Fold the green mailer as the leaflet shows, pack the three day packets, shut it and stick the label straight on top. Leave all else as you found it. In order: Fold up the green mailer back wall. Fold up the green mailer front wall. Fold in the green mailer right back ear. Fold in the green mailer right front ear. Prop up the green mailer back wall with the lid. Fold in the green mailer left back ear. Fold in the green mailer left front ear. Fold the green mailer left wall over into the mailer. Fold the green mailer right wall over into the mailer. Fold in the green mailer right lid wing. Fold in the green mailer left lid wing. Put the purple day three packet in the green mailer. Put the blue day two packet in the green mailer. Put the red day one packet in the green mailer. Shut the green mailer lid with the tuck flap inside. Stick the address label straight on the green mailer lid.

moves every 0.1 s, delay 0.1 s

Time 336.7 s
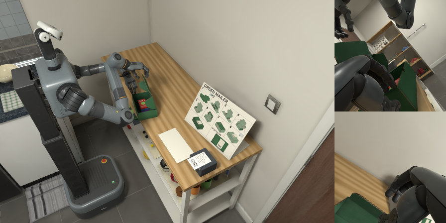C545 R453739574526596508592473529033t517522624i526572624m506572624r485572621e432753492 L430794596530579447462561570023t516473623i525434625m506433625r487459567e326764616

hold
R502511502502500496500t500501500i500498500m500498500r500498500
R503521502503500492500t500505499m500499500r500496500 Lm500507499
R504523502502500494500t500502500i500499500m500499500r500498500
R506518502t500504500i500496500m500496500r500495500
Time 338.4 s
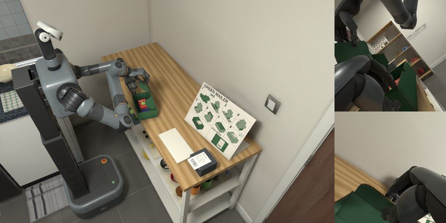C545 R455750576534594511589465528009t517534623i525559624m506559624r487557621e431756484 L431794596530579447462561570023t516473623i525434625m506433625r487459567e326764616

Rt500504500i500496500m500495500
Ri500496500m500495500r500499499
Ri500496500m500495500
Rm500499500r500499499
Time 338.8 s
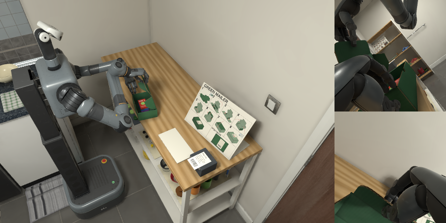C545 R455750576534594511589465528002t517537624i524555624m506554625r487553621e431756484 L431794596530579447462561570023t516473623i525434625m506433625r487459567e326764616

Rt501515495i499493497m500497498
Rt503528487i499487493m500493495r500497499
Rt505534482i499483491m500490494r500496498
R502502501500500499500t505532483r500495498
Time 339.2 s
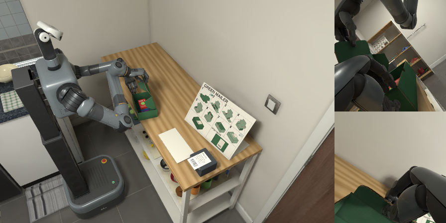C545 R455750576534594511589465528000t517539623i524553624m506554624r487553621e431756484 L431794596530579447462561570023t516473623i525434625m506433625r487459567e326764616

R498504500502500493500i499482492m500489495 Lm500507499
R495506498504500487500t505531484
R495509498505500484500
R497511499505500483500i499482491m500489494
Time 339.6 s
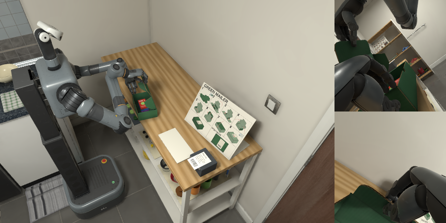C545 R454751575543589514585455527000t517540623i524553624m506553624r487553621e431756481 L430794596530579447462561570023t516473623i525434625m506433625r487459567e326764616

R500513500505500484500
R502515501504500487500
R505517501503500490500e501499491
R507518502503501491500e501498493
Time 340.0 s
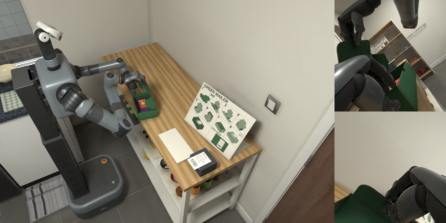C545 R453753575563575520571434523000t516540623i524553624m506553624r487553621e430757476 L430794596531580448462561570023t516473623i525434625m506433625r487459567e326764616

R508518502503501492500e500500495
R507519502502500493500e499501495
R506518502502500493500e499501496
R506517502502500493500
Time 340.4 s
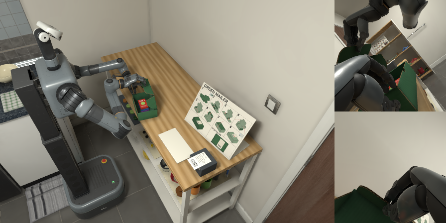C545 R454757575574563523560422519000t516539623i524553624m506554624r487553620e431756474 L430794596531580448462561570023t516473623i525434625m506433625r487459567e326764616

R506515502
hold
hold
R504512501t505525489i499486494m500491496r500497499
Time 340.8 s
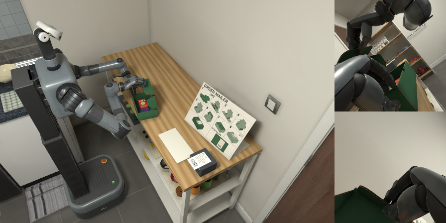C545 R454758575579557525554418517000t516539623i524553624m506555624r487553620e431756474 L430794596531580448462560570023t516473623i525434625m506433625r487459567e326764616

R503513500t501509497i500495498m500497499r500499500
R502514499499500503500t500499500i500501500m500501500r500501500
R502514499
R503515500499500503500t500501499r500501500
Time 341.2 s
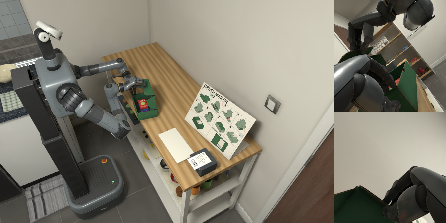C545 R453760575578557525555418517005t516535624i524556625m506557624r487554621e430757473 L430794596531580448462561570023t516473623i525434625m506433625r487459567e326764616

R503516500499500503500i500499500m500499500
R504517500499500503500t500501498i500502499m500501499r500503499 Lm500508499
R505517501499500503500i500503499m500500499r499506500
R505518501499500504500t501497499i501508499m500505499r499510500
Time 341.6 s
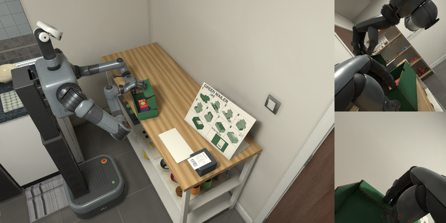C545 R453765575577559525556419518014t516530624i525559625m506562625r487556620e429758472 L430794596531580448462561570023t516473623i525434625m506433625r487459567e326764616

R506518501499500504500t501500499i501505499m500502499r499506501
R507517501499501503500t501494500i501509500m500506499r499508500
R508515502499501503500t500493500m500506499r499507500e501500501
R506511502t500494501m500506500
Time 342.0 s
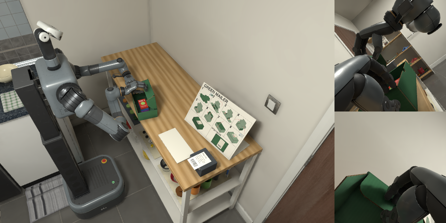C545 R454770575576561524558421518022t517529623i525566624m506568624r486565621e428759472 L430794596530580448462561570023t516473623i525434625m506433625r487459567e326764616

Rm500502500
Ri500499501m500499501r500501500
R503503501499500501500m500498501
hold
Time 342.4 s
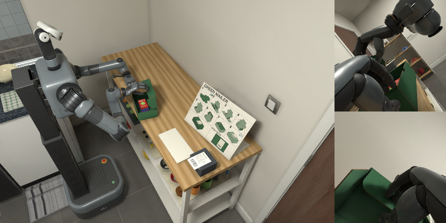C545 R454772575575562524560422518033t517523624i526573625m506572624r485570621e428759472 L431794596530580448462561570023t516473623i525434625m506433625r487459567e326764616

Ri500497500m500499500
R502501501499500501500t500498500i500499499m500501500r500502500
R496494499498500505500
R489485498497500509500m500502500r500502500
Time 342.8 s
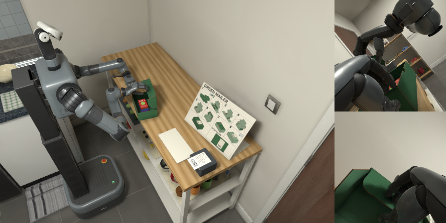C545 R453771575573564523562424519034t517521624i526572625m506572625r485572621e428759472 L431794596530579447462561570023t516473623i525434625m506433625r487459567e326764616

R487478497496500512500t500497500i500503500m500504500r500504500
R489473498495500515500t500498500i500502500r500502500 Lm500507498
R493469501494500517500t500497500i500503500m500504500r500503500e501499516
R497466505494500518500m500501500e503497525
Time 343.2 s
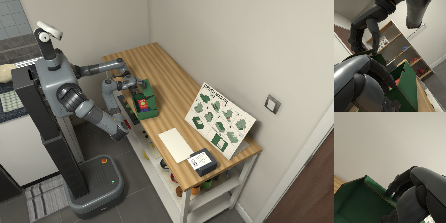C545 R447760573557580518576440524040t516519624i526574625m506576625r485575621e427760475 L431794596530580448462561570023t516473623i525434625m506433624r487459567e326764616

R501467509494500518500r500501500e502496532
R505472512494500518500e501495535 Li500499500
R515483516494500519500e501493533 Lm500507500
R525494520494500519500
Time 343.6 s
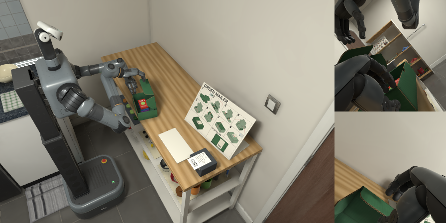C545 R448749578533594511589465528042t516518624i526576625m506576625r485576621e428758489 L431794596530580448462561570024t516473623i525433625m506433624r487459567e326764616

R531500522494501518500
R530503521494501517500 L501509500
R520503513496500511500
hold
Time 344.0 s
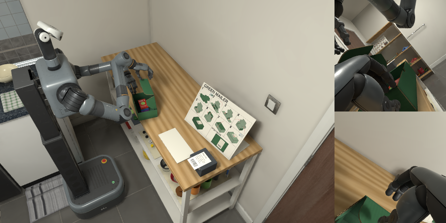C545 R457749585511599503595489530042t516518624i526576625m506576625r485576621e429754499 L431794596530580448462561570024t516473623i525433625m506433624r487459567e326764616

R503501501
Lm500508499
R502503501t500498500i500502500m500502500r500502500
R502512501
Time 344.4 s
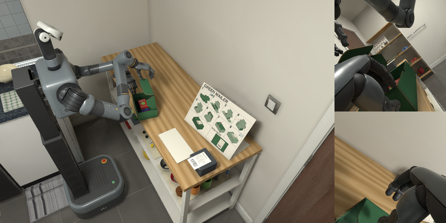C545 R458749585510599503595490530042t516518624i526576625m506576625r485576621e429753500 L431794596530580448462561570024t516473623i525433625m506433624r487459567e326764616

R503521500500500501500i500502500r500502500
R504522500500500502500t500497500i500503500m500503500r500503500 Lm500508499
R505517501500500502500m500502500r500502500
R506512502499500502500t501494500i500505500m500505500r500505500
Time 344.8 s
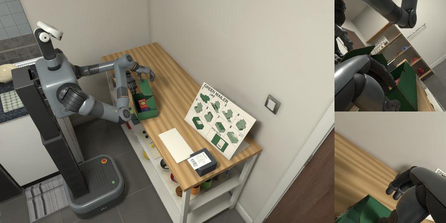C545 R459757585508600503595491530049t516514624i526579625m506580625r484580621e427756497 L431794596530580448462561570024t516473623i525433625m506433625r487459567e326764616

R507511502499500502500t501497500i500502500m500501500r500502500
R506510502499500504500
R504510502498500508500t500504500i500497500m500497500r500497500e502497503
R503511502497501510500t500505500i500498500m500499500e506493503
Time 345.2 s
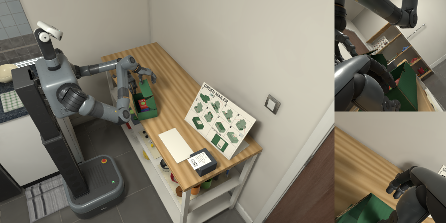C545 R460761585501600501595499530054t517511624i527581625m506581625r484581621e427755498 L431794596530580448462561570024t516473623i525433625m506433625r487459567e326764616

R503510501497501509500t501514498i499493499m500497499e508491501
R503507501498500506500t502523497i499489499m500494499r500499500e506494500
Rt502522496i499489499m500493499
R502502501t500493501i500504501m500501501
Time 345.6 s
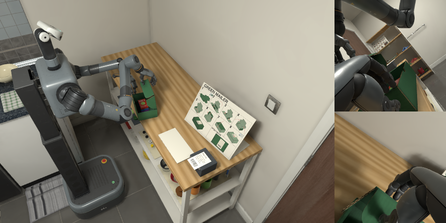C545 R460763585492600498595509530032t517525622i526572624m506576624r485579621e430753498 L431794596530580448462561570024t516473623i525433625m506433625r487459567e326764616

Rt500484502i501508501
Rt500481502
Rt500489500i500503500
Rt500494500
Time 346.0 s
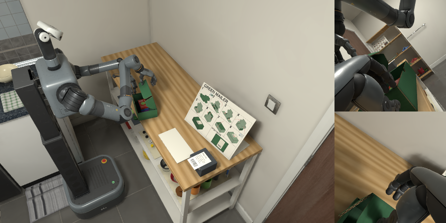C545 R460763585492600498595508530050t517512624i526579625m506578625r485579621e430753498 L431794596530580448462561570024t516473623i525433625m506433625r487459567e326764616

Rt500498500
Rt499501500i500499500
Rt499503500
Rt499504500
R504503501t500505500 Lm500507499
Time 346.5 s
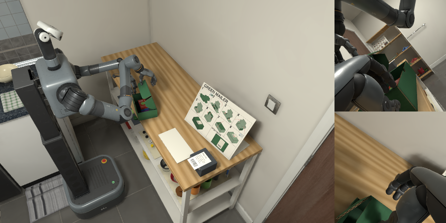C545 R460763585492600498595508530053t517509624i526578625m506578625r485579621e430753498 L431794596530580448462561570024t516473623i525433625m506433625r487459567e326764616

R507504502t500506500
R508504502t500506500
R508504502t500506500
hold
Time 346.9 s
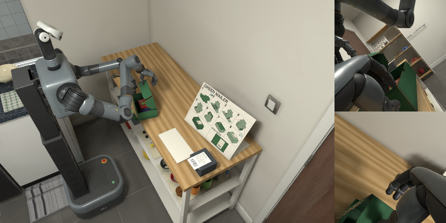C545 R461763586492600498595509530049t517513624i526578625m506578625r485579621e430753498 L431794596530580448462561570024t516473623i525433625m506433625r487459567e326764616

Rt500505500
R504502501
hold
R503503501
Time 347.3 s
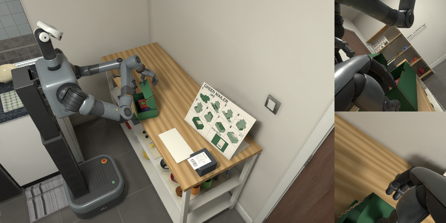C545 R462764586492600498595509530047t517515624i526578625m506578625r485579621e430752498 L431794596530580448462561570024t516473623i525433625m506433625r487459567e326764616

Rt499503500
L501506502
L499498506
L499493511500503502500
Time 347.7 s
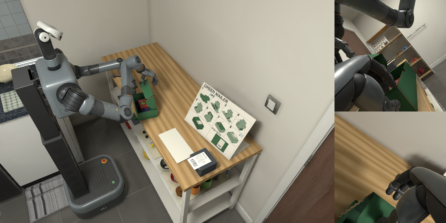C545 R462764586492600498595509530046t517516624i526578625m506578625r485579621e430753498 L430794596530580448461560570023t516473623i525433625m506434625r487459567e325764616

L502492515497509499500m500499500
L505496516494513497500m500495500
Rt500501500 L511500515493512497500m500494501
L519502513494508498500
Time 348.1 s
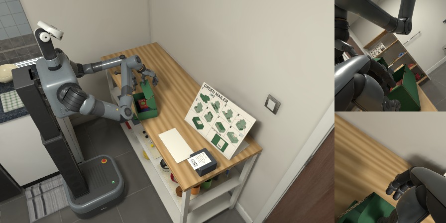C545 R462764586492600498595509530045t516516624i526578625m506578625r485579621e430753498 L431791602524576439472565570022t516473623i525433625m506436624r487459567e337761619

L527502511496504499500
L529502508497501499500
L525503501
Rt500501499 L518505493499499500500
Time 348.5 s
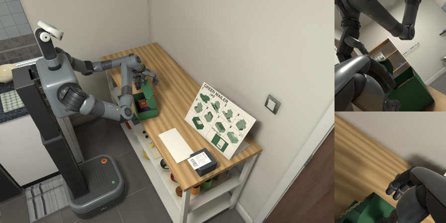C545 R463764586492600498595509530046t517516624i526578625m506578625r485579621e430753498 L442792606522571433478571567024t516473623i525433625m506433625r487459567e354755618

L511505486
L507507485501500500500
Rt500501500 L503511490502500500500
L501511496504500501500
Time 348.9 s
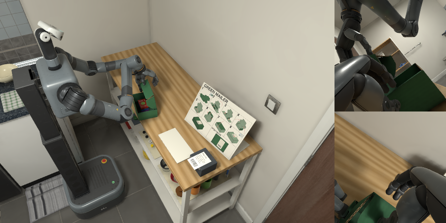C545 R463764586492600498595509530047t517515623i526578625m506578625r485579621e430753498 L447794601522571433478570567024t516473623i525433625m506433625r487459567e357756616

L501507499509500504500
R498501499i500499500m500499500r500496500 L501505498514500506500i500501500m500503500
R492501495500500498500t501506500i500496499m500498499r501493500 L501504497517499507500
R486502492501500496500t501506500m500497499 L501504496515499506500i500502500m500505500
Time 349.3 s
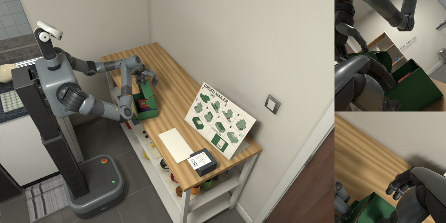C545 R461764586492600498595508530045t517516623i526578625m506578625r485577621e430753498 L446794601520580444475560576026t516473623i525432625m506429625r487459567e353756618

R484506491502500494500t500506500i500496500r500496500 L500506498510500504500m500506500
R486509492503500492500t500504500m500498500r500497500 L501508499503500503500i500502500
R488510493503500491500t500503500i500497500m500497500r500497500 L500510500496500501500m500506500
R489510493502500492500t499497500i500501500m500499500r500503500 L500512501491500498500
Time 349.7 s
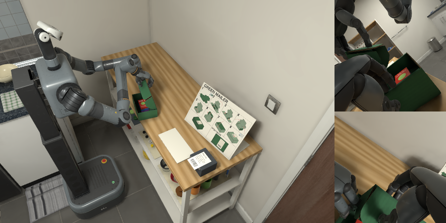C545 R455765583501600501595499530036t518522623i526573624m506575624r485572621e427757493 L447793600517586452473551582024t516473623i525433625m506431625r487459567e353755619

R491510493502500492500r500504500 L500513501488500497500m500506500
R494509494502500493500t499496501r500505500 L500513500489500498500m500506499
R498506497t499498501m500500501r500502500 Lm500507499
Rr500499500 L500509499499500501500
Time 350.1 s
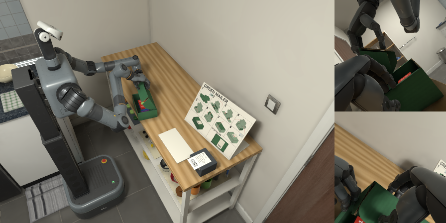C545 R451768580514599504595486529040t517518624i526575624m506575624r485575621e425760487 L447795600522575437477567571024t516473623i525434625m506432625r487459567e356756616

Rr500499500 Lm500507499
hold
R501503500i500501501m500501500r500501500 Lm500508499
R496508497501500495500 L500510500497500500500
